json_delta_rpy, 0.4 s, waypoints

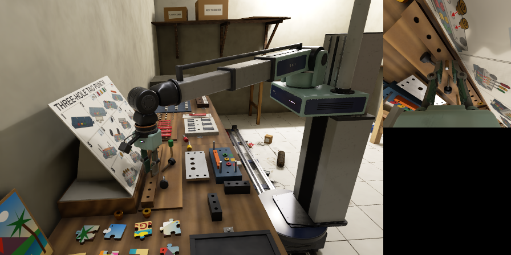R 761 467 59, 0 0 -100, 87 -50 0, 20. Base. Camera 648 1079 443, -3 -93 -37, -100 5 -3

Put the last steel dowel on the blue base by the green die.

{"arm": {"position": {"x": 0.0, "y": 0.0, "z": -0.7}, "grip": 0.00}, "base": {"forward": 0.0, "left": 0.2, "turn_left": 0.0}}
